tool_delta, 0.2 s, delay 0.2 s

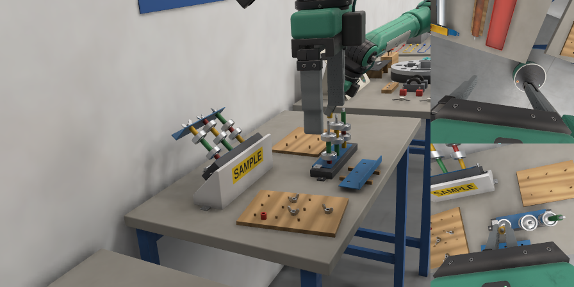R 317 407 1405, -39 89 25, 53 0 85, 14. L 121 158 556, 0 100 0, 43 0 90, 110. Base. Camera 611, -3 32 95, 99 10 0

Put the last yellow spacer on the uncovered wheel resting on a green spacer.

R497500518500500500486 L500500500500500500500 B500500500
